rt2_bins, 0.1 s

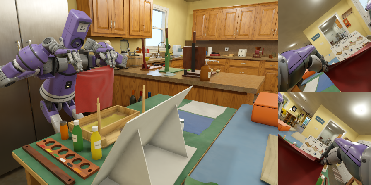R 602 -268 304, 55 1 -83, 83 1 55, 0, tips 14 39 126, 25 49 125, 6 49 127, -10 43 56. L 599 -57 304, 54 1 -84, -84 -1 -54, 0, tips 15 -40 126, 25 -48 125, 8 -49 127, -10 -43 56. Base. Camera 1352 -762 424, -60 76 -26, 78 62 1

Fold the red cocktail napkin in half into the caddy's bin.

0 128 129 123 128 128 128 255 128 128 128 128 128 128 128 128 128 128 128 128 127 129 125 128 128 128 255 128 128 128 128 128 128 128 128 128 128 128 128 128 128 128
